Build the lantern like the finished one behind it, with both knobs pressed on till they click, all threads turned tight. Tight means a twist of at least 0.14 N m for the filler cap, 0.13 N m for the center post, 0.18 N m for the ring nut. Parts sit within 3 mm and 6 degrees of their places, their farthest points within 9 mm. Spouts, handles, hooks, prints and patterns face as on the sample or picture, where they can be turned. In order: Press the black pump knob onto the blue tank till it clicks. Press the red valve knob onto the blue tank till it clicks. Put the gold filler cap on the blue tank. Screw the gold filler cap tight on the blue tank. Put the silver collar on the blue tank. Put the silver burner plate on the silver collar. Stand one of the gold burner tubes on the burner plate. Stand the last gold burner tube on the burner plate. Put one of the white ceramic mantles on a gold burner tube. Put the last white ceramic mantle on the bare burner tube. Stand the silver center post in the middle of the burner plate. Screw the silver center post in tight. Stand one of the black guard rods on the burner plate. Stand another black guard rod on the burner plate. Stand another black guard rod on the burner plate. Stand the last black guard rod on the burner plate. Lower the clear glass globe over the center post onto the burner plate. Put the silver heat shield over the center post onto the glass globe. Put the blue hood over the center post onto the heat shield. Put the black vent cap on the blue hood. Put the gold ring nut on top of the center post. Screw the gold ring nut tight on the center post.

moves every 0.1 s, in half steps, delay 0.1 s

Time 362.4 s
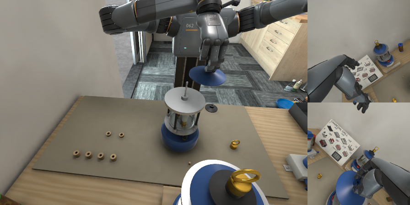C541 R539553352500600497500497400014t516529624i525559625m506559625r486543556e460537412 L581515330500600500508500600096t517513622i529394623m506393625r482393621e643514400

R429492485500506500500
R448520489500506500500
R474536496
R494532499
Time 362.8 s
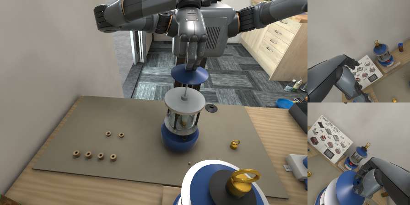C541 R525553350500600497495497400014t516529624i525559625m506559625r486543556e453537420 L581515330500600500508500600096t517513622i529394623m506393625r482393621e643514400

hold
R502502502
Rt505525491m500491496
hold
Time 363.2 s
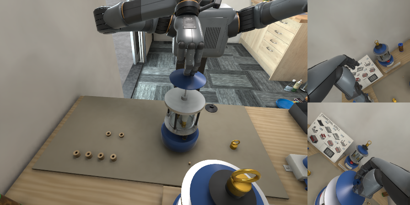C541 R525556350500600497495497400014t516529624i525559625m506559625r486543556e452539421 L581515329500600500508500600096t517513622i529394623m506393625r482393621e643514399

hold
hold
hold
Rt504525492i499483493
hold
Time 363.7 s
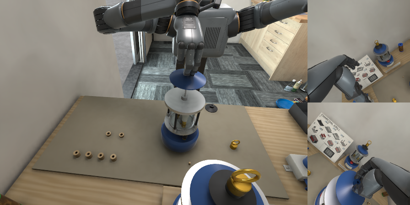C541 R525556350500600497495497400014t517529624i525560625m506559625r486543556e452539421 L581515329500600500508500600096t517513622i529394623m506393625r482393621e643514400

hold
R500512500496500499500
R500522500493500495500
R500526500e489508513
